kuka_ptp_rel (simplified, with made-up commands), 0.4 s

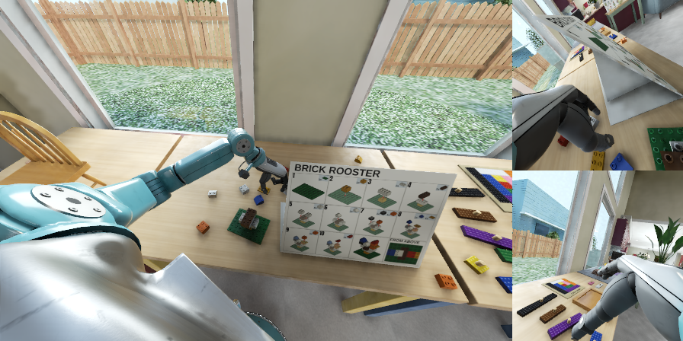R joints 33 3 15 117 -11 -65 36, 615 -383 274, 70 2 -71, 52 -69 50, 96, tips 15 -12 123, 21 106 124, 4 106 125. L joints 35 42 -25 105 65 -73 -13, 494 215 98, -9 -9 -99, -70 72 0, 29, tips 15 -17 124, 16 -77 125, 6 -44 74. Torso joints 251. Base. Head 36 46. Camera 156 47 584, 56 41 -72, 59 -81 0

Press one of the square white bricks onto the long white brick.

L: PTP_REL {A1 5.62, A2 -2.07, A3 -4.38, A4 -5.03, A5 1.14, A6 0.13, A7 -16.86}
L: GRIP(28.9)
